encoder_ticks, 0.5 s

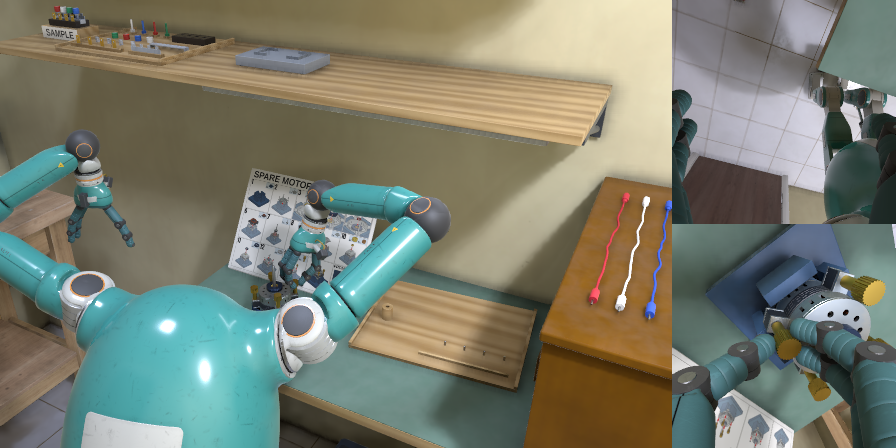R joints 149 75 -106 116 -48 69 106, 410 -115 981, -13 26 -96, -68 68 28, 12, tips 0 -15 145, 12 12 147, -12 16 147. L joints 125 109 -53 121 -51 116 -37, 319 341 1095, 0 0 -100, 0 -100 0, 126, tips 0 75 145, 12 -74 147, -12 -74 147. Torso joints 376. Camera -834 -500 1815, 86 20 -46, 22 -98 0
3742,2903,843,3372,1497,2838,3257,12,0,-15,145,12,12,147,-12,16,147,3465,3286,1441,3429,1467,3363,1626,126,0,75,145,12,-74,147,-12,-74,147,376

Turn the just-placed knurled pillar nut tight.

3645,2908,970,3372,1455,2884,2592,27,0,-23,146,12,21,147,-12,21,147,3466,3286,1442,3428,1467,3363,1626,126,0,75,145,12,-74,147,-12,-74,147,375
